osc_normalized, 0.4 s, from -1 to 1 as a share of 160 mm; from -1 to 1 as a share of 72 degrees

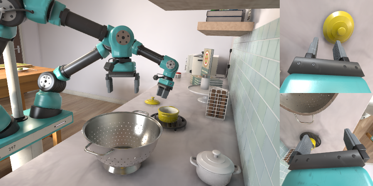R 655 -20 196, 8 -2 -100, -97 -24 -7, 94. L 684 440 57, -20 -24 -95, -76 65 0, 45. Camera 971 -619 377, -37 89 -28, 92 39 5

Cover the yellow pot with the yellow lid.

[0.000, 0.000, 0.000, 0.000, 0.000, 0.000, -1.00, -0.257, -0.081, 0.087, 0.000, 0.000, 0.000, 0.04]
